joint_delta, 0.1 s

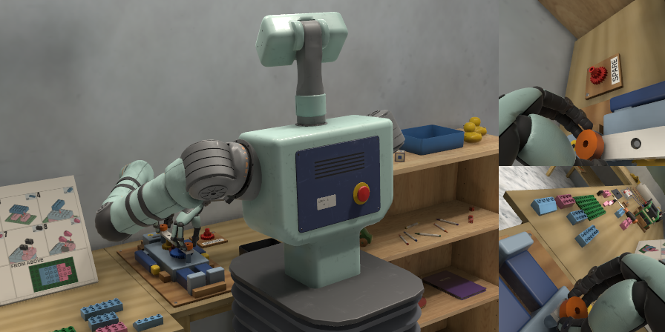R joints 71 22 -73 89 97 -60 -3, 394 111 100, 0 -1 -100, -8 100 -1, 19, tips 14 24 104, 20 54 106, 5 56 105. L joints 52 33 -39 78 88 -75 -1, 560 102 98, 0 1 -100, -52 85 1, 32, tips 12 -17 104, 20 -61 105, 6 -61 105. Torso joints 302. Base. Camera -1023 862 754, 80 -54 -27, -56 -83 -2

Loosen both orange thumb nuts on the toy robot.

R512433539346748329152485t499518494i498490497m500490497 L560457514336713370183501t500500500i500500500m500500500 B500500500
